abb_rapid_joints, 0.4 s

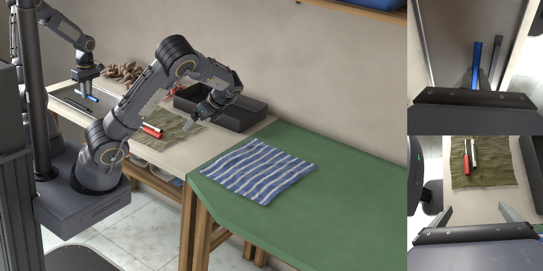R joints 25 22 13 98 9 64 -106, 446 -230 120, 0 54 -84, 100 0 0, 110. L joints 18 22 2 105 -27 49 -89, 422 345 41, 0 0 -100, -100 0 0, 16. Torso joints 417. Base. Camera -753 -1172 919, 70 53 -49, 63 -77 7
T_ROB_R: MoveAbsJ [24.8,21.6,13.0,97.7,8.8,64.0,-106.4], vmax, fine, tool0;
T_ROB_R: g_MoveTo 110.0;
T_ROB_L: MoveAbsJ [18.4,22.3,2.1,105.4,-26.9,49.2,-89.2], vmax, fine, tool0;
T_ROB_L: g_MoveTo 15.5;
Set_torso [416.8];
Set_base [0.0,0.0,0.0];

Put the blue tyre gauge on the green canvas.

T_ROB_L: MoveAbsJ [9.8,19.6,4.6,107.3,-27.1,54.0,-79.1], vmax, fine, tool0;
T_ROB_L: g_MoveTo 6.4;
Set_base [0.0,-0.3,0.0];
